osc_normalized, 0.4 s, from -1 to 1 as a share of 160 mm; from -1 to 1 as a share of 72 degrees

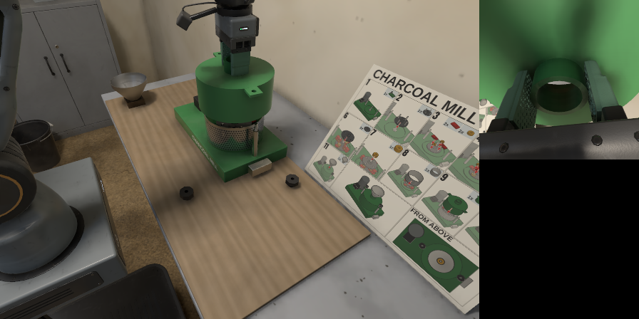R 530 97 271, 0 0 -100, 13 99 0, 50. Base. Camera 243 -420 521, 37 64 -67, 87 -50 1

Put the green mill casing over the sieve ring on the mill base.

[0.062, 0.129, -0.307, -0.001, -0.006, 0.099, 0.15, 0.000, 0.000, 0.000]
